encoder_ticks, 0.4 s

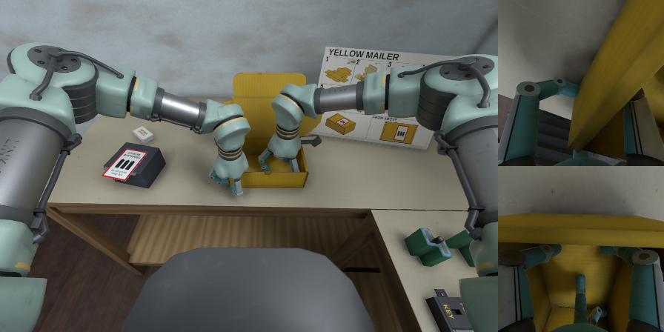R joints 100 20 -117 88 -104 79 71, 541 -101 15, 4 -1 -100, -88 48 -4, 66, tips 0 -41 143, 36 20 143, -35 20 143. L joints 102 15 -119 100 -105 76 26, 474 54 4, 2 3 -100, 83 -56 0, 12, tips 0 14 131, 18 -1 129, -10 -6 128. Torso joints 282. Base. Head 0 48. Camera 102 2 516, 67 0 -75, 0 -100 0
3187,2278,716,3053,867,2945,2857,66,0,-41,143,36,20,143,-35,20,143,3208,2215,689,3186,849,2910,2344,12,0,14,131,18,-1,129,-10,-6,128,282,0,0,2048,2049,2595

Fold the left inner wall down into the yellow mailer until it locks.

3170,2284,712,3070,843,2917,2893,77,0,-41,143,40,33,147,-39,22,144,3226,2243,685,3301,693,2856,2521,0,0,3,119,-2,4,116,1,3,119,282,0,0,2048,2047,2594
